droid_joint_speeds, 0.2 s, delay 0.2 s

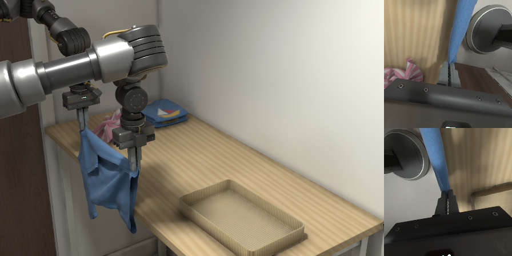R joints 104 21 -121 107 -62 5 83, 491 -177 138, 0 0 -100, 100 1 0, 4. L joints 104 21 -122 107 -61 5 85, 488 168 138, 0 -1 -100, -100 -1 0, 3. Torso joints 792. Base. Camera -155 -1404 867, 52 75 -41, 82 -57 0

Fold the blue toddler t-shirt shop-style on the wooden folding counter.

[0.02, 0.01, 0.01, 0.09, -0.01, -0.04, 0.07, 1.00, 0.02, 0.02, 0.01, 0.09, -0.01, -0.04, 0.06, 1.00, 0.000, 0.245, 0.000, -0.01]
